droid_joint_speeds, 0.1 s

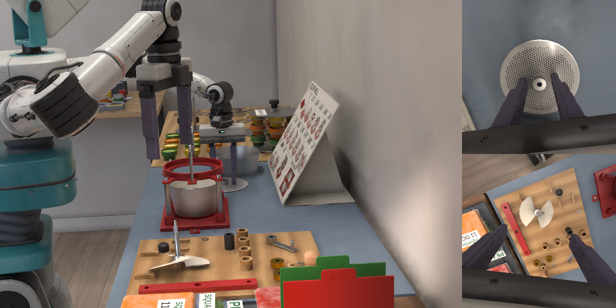R joints 120 75 -86 119 -66 114 -89, 326 -339 269, 0 0 -100, 66 75 0, 110. L joints 94 28 -111 74 -81 72 -60, 555 190 16, 0 0 -100, -97 23 0, 42. Torso joints 375. Base. Camera 150 -1562 571, 23 94 -26, 97 -25 -4

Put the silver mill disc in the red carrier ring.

[0.00, 0.00, 0.00, 0.00, 0.00, 0.00, 0.00, 0.14, 0.00, 0.01, 0.00, 0.01, -0.01, -0.01, 0.04, 0.98, 0.000, 0.000, 0.000, 0.00]
